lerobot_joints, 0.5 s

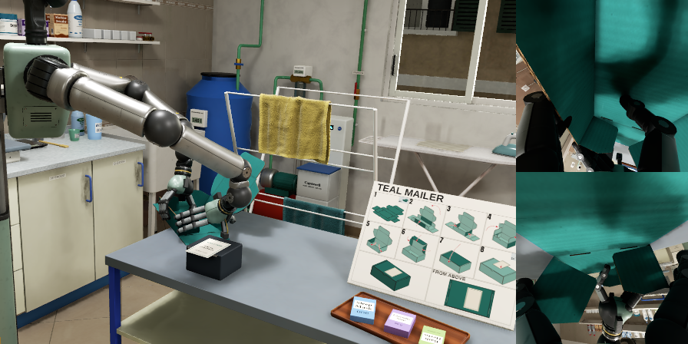R joints 70 43 -102 57 -58 52 -79, 529 -243 37, -19 75 -63, -98 -15 12, 126, tips 0 -103 124, 23 100 130, 0 102 129, -23 102 129. L joints 78 1 -109 69 -53 17 -16, 466 -132 30, -25 -36 -90, 97 -1 -26, 53, tips 0 36 144, 23 -36 146, 0 -35 146, -23 -36 147. Torso joints 839. Base. Camera -34 -1772 639, 43 87 -25, 90 -43 5
{"right_j1.pos": 69.7, "right_j2.pos": 42.8, "right_j3.pos": -102.1, "right_j4.pos": 56.7, "right_j5.pos": -58.4, "right_j6.pos": 51.9, "right_j7.pos": -79.0, "right_grip.pos": 100, "right_thumb_x.pos": 0.0, "right_thumb_y.pos": -102.8, "right_thumb_z.pos": 124.4, "right_index_x.pos": 23.0, "right_index_y.pos": 100.3, "right_index_z.pos": 129.9, "right_middle_x.pos": 0.0, "right_middle_y.pos": 102.0, "right_middle_z.pos": 128.7, "right_ring_x.pos": -23.0, "right_ring_y.pos": 102.4, "right_ring_z.pos": 128.6, "left_j1.pos": 78.2, "left_j2.pos": 0.5, "left_j3.pos": -109.0, "left_j4.pos": 69.1, "left_j5.pos": -52.9, "left_j6.pos": 16.6, "left_j7.pos": -16.3, "left_grip.pos": 42, "left_thumb_x.pos": 0.0, "left_thumb_y.pos": 35.7, "left_thumb_z.pos": 144.3, "left_index_x.pos": 23.0, "left_index_y.pos": -35.8, "left_index_z.pos": 146.5, "left_middle_x.pos": 0.0, "left_middle_y.pos": -35.4, "left_middle_z.pos": 146.5, "left_ring_x.pos": -23.0, "left_ring_y.pos": -35.9, "left_ring_z.pos": 146.7, "t1.pos": 838.7, "forward.pos": 0.0, "left.pos": 0.0, "turn_left.pos": 0.0}

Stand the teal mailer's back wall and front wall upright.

{"right_j1.pos": 59.7, "right_j2.pos": 53.6, "right_j3.pos": -86.7, "right_j4.pos": 75.3, "right_j5.pos": -49.7, "right_j6.pos": 36.4, "right_j7.pos": -66.5, "right_grip.pos": 100, "right_thumb_x.pos": 0.0, "right_thumb_y.pos": -101.8, "right_thumb_z.pos": 125.4, "right_index_x.pos": 23.0, "right_index_y.pos": 101.8, "right_index_z.pos": 128.5, "right_middle_x.pos": 0.0, "right_middle_y.pos": 102.0, "right_middle_z.pos": 128.7, "right_ring_x.pos": -23.0, "right_ring_y.pos": 102.4, "right_ring_z.pos": 128.7, "left_j1.pos": 76.6, "left_j2.pos": -0.9, "left_j3.pos": -110.5, "left_j4.pos": 64.9, "left_j5.pos": -53.4, "left_j6.pos": 19.8, "left_j7.pos": -17.8, "left_grip.pos": 54, "left_thumb_x.pos": 0.0, "left_thumb_y.pos": 49.8, "left_thumb_z.pos": 146.5, "left_index_x.pos": 23.0, "left_index_y.pos": -35.9, "left_index_z.pos": 146.5, "left_middle_x.pos": 0.0, "left_middle_y.pos": -35.8, "left_middle_z.pos": 146.5, "left_ring_x.pos": -23.0, "left_ring_y.pos": -30.1, "left_ring_z.pos": 145.5, "t1.pos": 837.5, "forward.pos": 0.0, "left.pos": 0.2, "turn_left.pos": 0.0}
